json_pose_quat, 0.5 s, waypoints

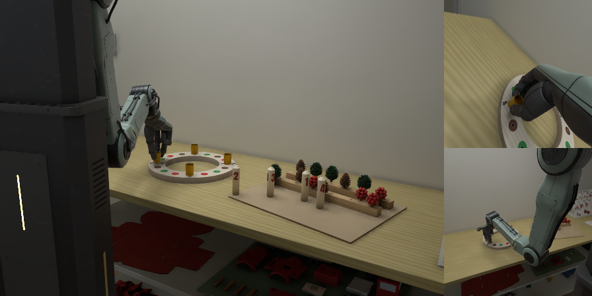R 617 85 59, 0 1 -100, 100 -6 0, 20, tips 19 36 149, 31 75 150, 8 75 150, -13 51 68. Base. Camera -813 -559 506, 93 26 -26, 27 -96 1
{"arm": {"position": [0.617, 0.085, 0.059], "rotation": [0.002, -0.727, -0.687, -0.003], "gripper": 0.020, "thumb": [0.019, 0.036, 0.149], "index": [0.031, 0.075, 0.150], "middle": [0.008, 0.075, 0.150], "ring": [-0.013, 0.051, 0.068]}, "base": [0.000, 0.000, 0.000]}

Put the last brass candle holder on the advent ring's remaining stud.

{"arm": {"position": [0.616, 0.086, 0.058], "rotation": [-0.001, -0.916, -0.401, 0.001], "gripper": 0.005, "thumb": [0.021, 0.050, 0.145], "index": [0.029, 0.069, 0.148], "middle": [0.008, 0.065, 0.146], "ring": [-0.013, 0.051, 0.067]}}
